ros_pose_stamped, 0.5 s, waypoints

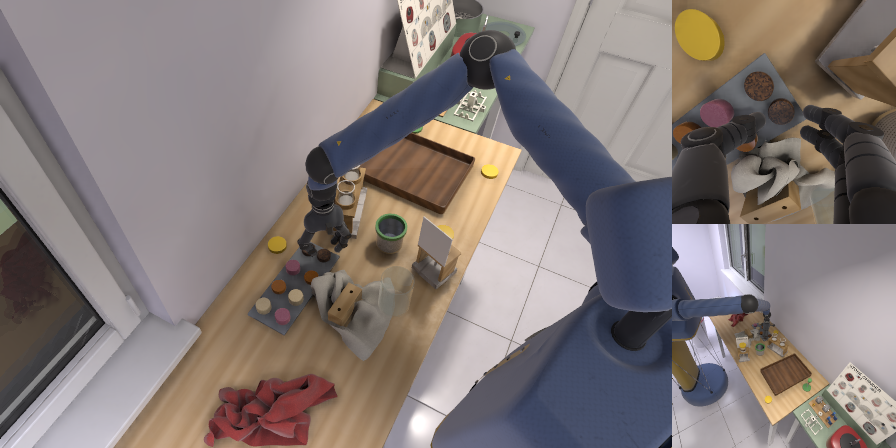R 769 19 60, -1 0 -100, -21 -98 0, 47, tips 0 -36 177, 15 34 178, -15 34 178. Base. Camera 27 481 1294, 51 -34 -79, -56 -83 0
pose: {position: {x: 0.7686, y: 0.0195, z: 0.0598}, orientation: {x: 0.995, y: -0.105, z: -0.006, w: 0.001}}
gripper: {position: 0.0474}
thumb: {thumb_x: 0.0000, thumb_y: -0.0358, thumb_z: 0.1768}
index: {index_x: 0.0152, index_y: 0.0343, index_z: 0.1783}
middle: {middle_x: -0.0152, middle_y: 0.0339, middle_z: 0.1782}
base: {forward: 0.0000, left: 0.0000, turn_left: 0.000}

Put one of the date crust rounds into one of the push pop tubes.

pose: {position: {x: 0.7725, y: 0.0263, z: 0.0283}, orientation: {x: 0.995, y: -0.104, z: -0.001, w: -0.004}}
gripper: {position: 0.0476}
thumb: {thumb_x: 0.0000, thumb_y: -0.0359, thumb_z: 0.1763}
index: {index_x: 0.0152, index_y: 0.0347, index_z: 0.1784}
middle: {middle_x: -0.0152, middle_y: 0.0343, middle_z: 0.1782}
base: {forward: 0.0000, left: -0.0001, turn_left: 0.000}
